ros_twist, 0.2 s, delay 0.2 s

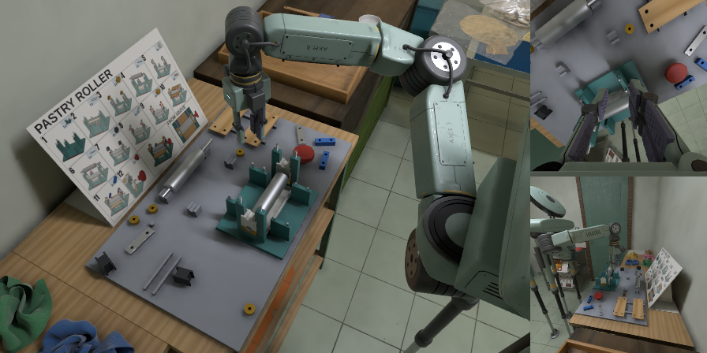R 682 -133 201, -1 1 -100, -50 -87 0, 30. Camera 345 428 845, 29 -56 -77, -88 -47 0

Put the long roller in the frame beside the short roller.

twist: {linear: {x: 0.199, y: 0.068, z: -0.121}, angular: {x: -0.01, y: 0.01, z: -1.29}}
gripper: {position: 0.037}
